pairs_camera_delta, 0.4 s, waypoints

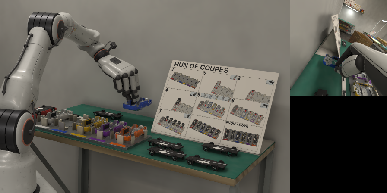R -55 10 1843, 22 94 27, 75 2 -67, 0, tips 21 57 176, 23 77 178, 9 63 94, -14 58 83, -30 58 75. Base. Camera 497, 5 -98 -21

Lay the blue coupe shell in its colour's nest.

position x=-102 y=+2 z=-38 rotation rx=-0.5 ry=-0.7 rz=+0.2 grip=+1 thumb thumb_x=+1 thumb_y=+12 thumb_z=-4 index index_x=+3 index_y=-12 index_z=-4 middle middle_x=+0 middle_y=+1 middle_z=-5 ring ring_x=-1 ring_y=+2 ring_z=-3 little little_x=+0 little_y=+1 little_z=-3 | base forward=+0 left=+0 turn_left=+0.0
